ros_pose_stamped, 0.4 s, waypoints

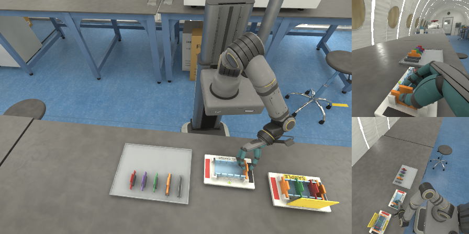R 482 9 916, 74 -17 -65, -14 -98 10, 16, tips 12 26 105, 18 54 106, 3 54 105. Camera 723 -250 1576, -59 -1 -81, 2 100 -2
pose: {position: {x: 0.4823, y: 0.0090, z: 0.9159}, orientation: {x: 0.907, y: -0.042, z: 0.413, w: 0.076}}
gripper: {position: 0.0156}
thumb: {thumb_x: 0.0124, thumb_y: 0.0259, thumb_z: 0.1046}
index: {index_x: 0.0179, index_y: 0.0543, index_z: 0.1055}
middle: {middle_x: 0.0031, middle_y: 0.0538, middle_z: 0.1052}

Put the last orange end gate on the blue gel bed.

pose: {position: {x: 0.4793, y: 0.0098, z: 0.9251}, orientation: {x: 0.907, y: -0.042, z: 0.413, w: 0.076}}
gripper: {position: 0.0169}
thumb: {thumb_x: 0.0124, thumb_y: 0.0245, thumb_z: 0.1045}
middle: {middle_x: 0.0032, middle_y: 0.0542, middle_z: 0.1051}
